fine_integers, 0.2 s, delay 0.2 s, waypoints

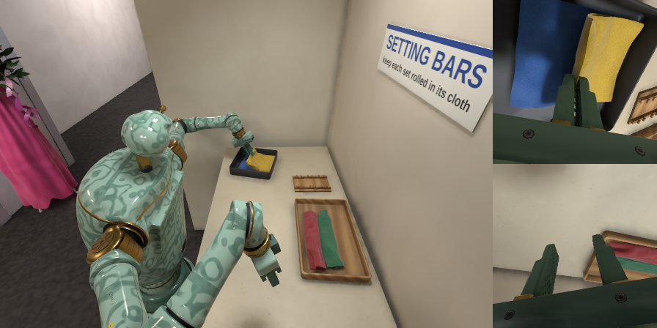R 503 -262 213, 24 5 -97, -40 91 -5, 41. L 420 518 68, 43 -10 -90, 88 -19 44, 4. Base. Camera 494 -607 786, -8 82 -57, 100 5 -5
50279,-26207,21283,-6082,28250,-29,4097,42007,51802,6826,21506,17304,3956,368,0,0,0

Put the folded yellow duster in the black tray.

50207,-26208,21279,-6009,28221,-65,4097,39263,52369,4359,21367,17338,4093,108,-14,0,-1
